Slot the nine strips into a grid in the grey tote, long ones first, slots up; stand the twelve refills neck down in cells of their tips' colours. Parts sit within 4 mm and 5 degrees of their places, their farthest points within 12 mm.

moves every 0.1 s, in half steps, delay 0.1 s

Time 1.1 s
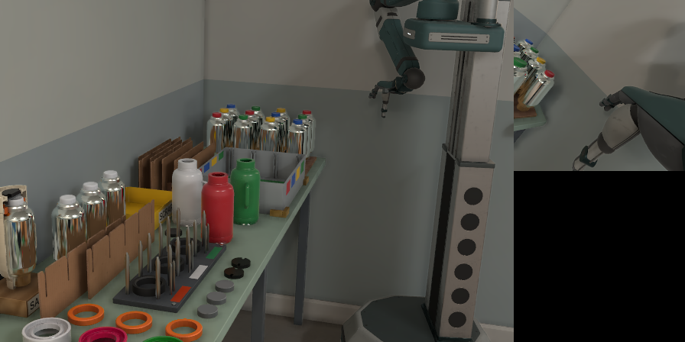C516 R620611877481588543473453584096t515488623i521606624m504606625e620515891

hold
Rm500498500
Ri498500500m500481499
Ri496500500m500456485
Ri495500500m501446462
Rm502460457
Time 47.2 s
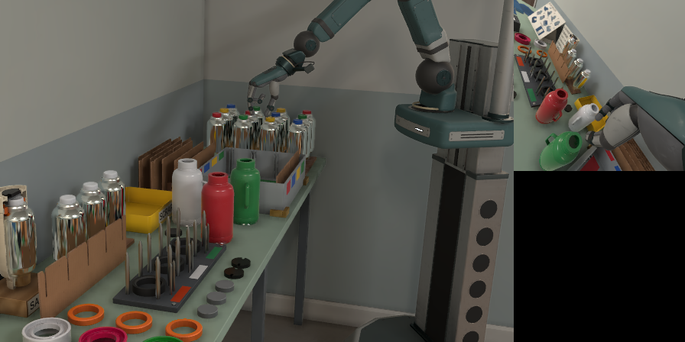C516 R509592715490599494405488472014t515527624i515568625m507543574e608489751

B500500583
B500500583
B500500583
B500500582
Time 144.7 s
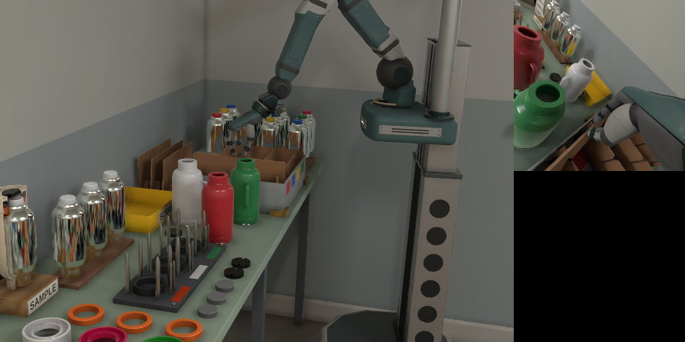C516 R492630751497600493401496490003t515533625i516559625m506543574e560500768

R503512507502500499500i499501500
R504514509
R506516511i499502500
R506516511
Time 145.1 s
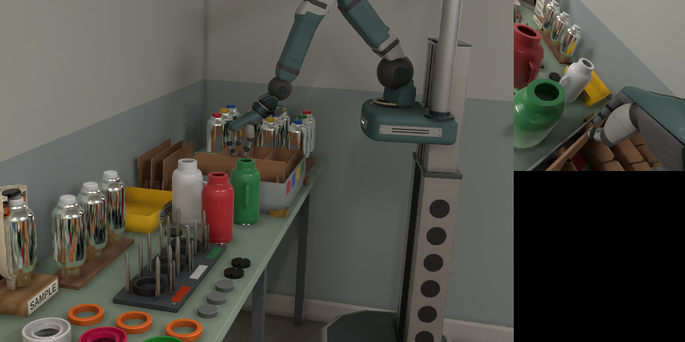C516 R492630752496600494401495490003t515533625i516559625m506544574e560500769

hold
Ri498503501
hold
hold
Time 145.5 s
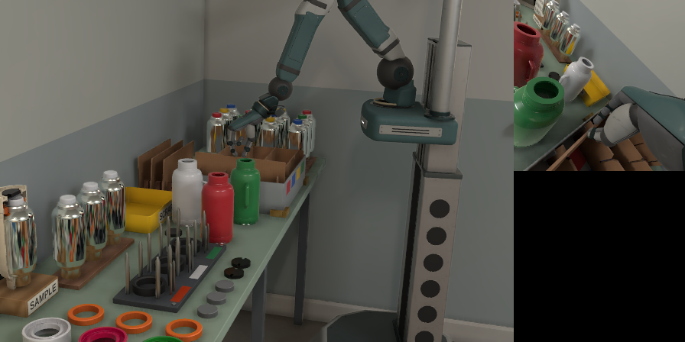C516 R492631753496600494401495490003t515533625i516559625m507544574e559500769

R505518507501500497500i499504502
R503520507
R504524509i498506502
R504528511
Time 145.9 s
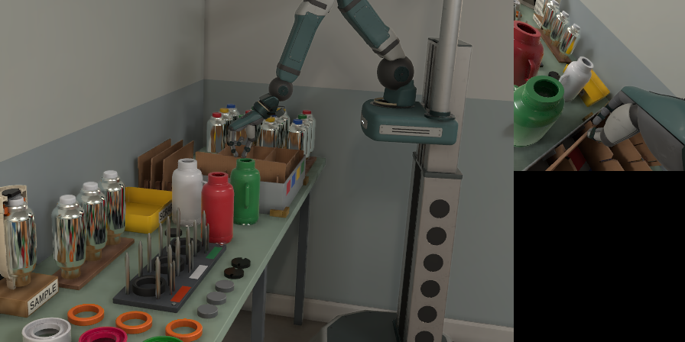C516 R492631753495600495401494490002t515533625i516557625m507544574e559501769

R505534509i498508502
R496502501500500500500t501501499i498509502
Ri497510502
hold
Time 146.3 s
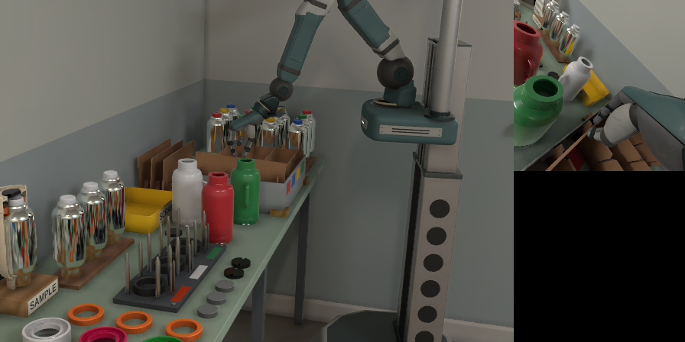C516 R491631754494600495401493489005t515533624i515562626m507544574e559500769

Ri499502500
Rt500500501
Ri500500501
R500502500i500500501
